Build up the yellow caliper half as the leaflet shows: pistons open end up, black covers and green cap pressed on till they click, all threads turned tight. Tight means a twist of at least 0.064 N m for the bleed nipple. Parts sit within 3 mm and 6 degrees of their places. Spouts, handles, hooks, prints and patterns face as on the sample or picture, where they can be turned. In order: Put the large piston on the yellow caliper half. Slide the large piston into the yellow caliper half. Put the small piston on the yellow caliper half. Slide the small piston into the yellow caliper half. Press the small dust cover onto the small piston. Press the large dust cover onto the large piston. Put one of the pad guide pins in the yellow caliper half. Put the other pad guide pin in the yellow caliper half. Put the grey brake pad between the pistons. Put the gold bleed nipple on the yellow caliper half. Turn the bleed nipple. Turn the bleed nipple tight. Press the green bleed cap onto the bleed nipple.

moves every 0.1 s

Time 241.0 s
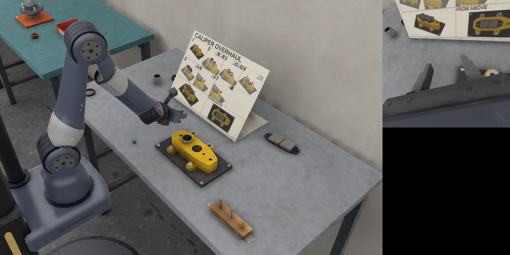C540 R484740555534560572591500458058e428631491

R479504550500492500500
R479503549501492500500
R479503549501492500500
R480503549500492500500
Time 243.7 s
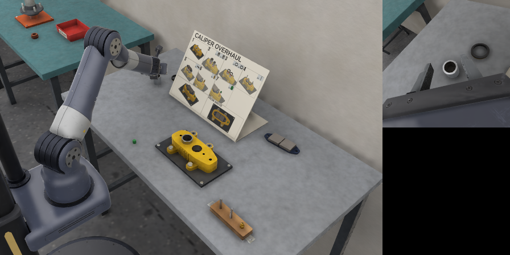C540 R460746638501560580600500499058e429656535

R502516504
R502519504
R501515502
R500508500
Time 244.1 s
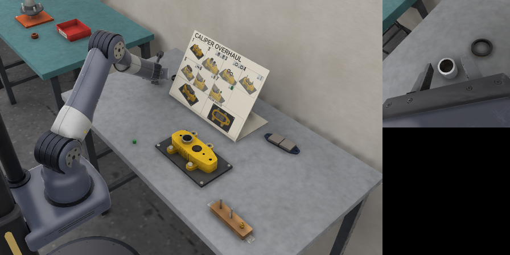C540 R461754640501561580600500499058e430660539

R500502499
hold
R500499498500500500464
hold
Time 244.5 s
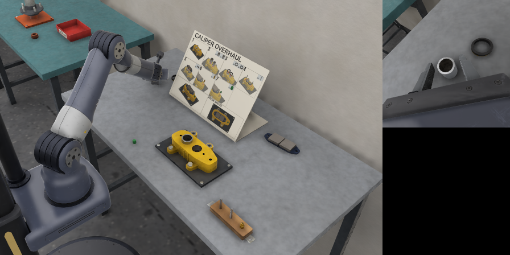C540 R461754640501561580600500499049e431661539

hold
hold
hold
hold
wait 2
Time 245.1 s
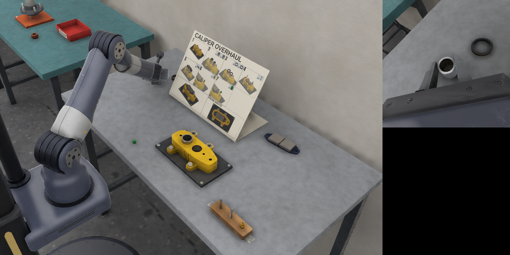C540 R461754640501561580600500499035e431661539

R500488499
R501477496
R506469482
R512470466501501500500
